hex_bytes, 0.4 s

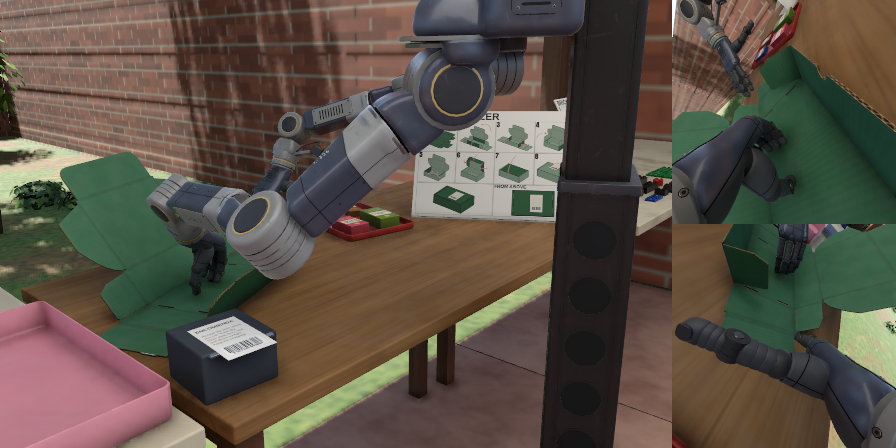R -151 438 1513, 11 99 10, -70 15 -69, 96, tips 123 4 33, 26 140 101, 5 153 102, -17 142 101, -38 122 87. L -264 458 1181, -17 98 10, -32 4 -95, 49, tips 10 -17 122, 19 -81 125, 4 -82 125, -13 -83 122, -28 -84 109. Base. Camera 1255, -1 28 96, 100 3 0

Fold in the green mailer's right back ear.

648ACE7F18798138990008008008008008008008008008008008008008008008007FC801804800800800739800800800800800800800800800800800800800800800800800800
